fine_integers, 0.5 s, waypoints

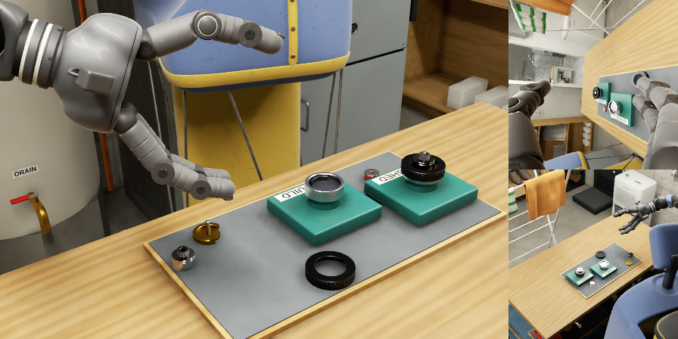R 741 -177 232, 10 92 -38, 15 -39 -91, 130, tips 0 -77 178, 15 76 179, -15 76 179. Camera 1311 -288 494, -85 19 -49, 23 97 -3
74138,-17731,23178,-19675,-814,-2005,13033,0,-7715,17783,1517,7568,17892,-1517,7568,17892

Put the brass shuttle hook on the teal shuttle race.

71959,-18239,20178,-21023,7062,2296,10159,0,-6276,17694,1517,6027,17831,-1517,6028,17830
